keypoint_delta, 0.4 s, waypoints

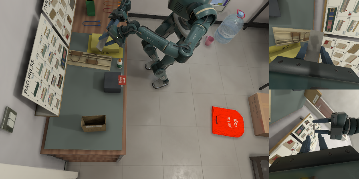R -29 971 824, -44 4 -90, 72 -59 -37, 26. L -64 973 723, -76 64 -2, -64 -75 17, 44. Base. Camera 1259, 11 91 40, 99 -12 0

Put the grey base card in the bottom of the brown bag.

R496501493510498493509495498 L507499498496492500486490503 B500500500
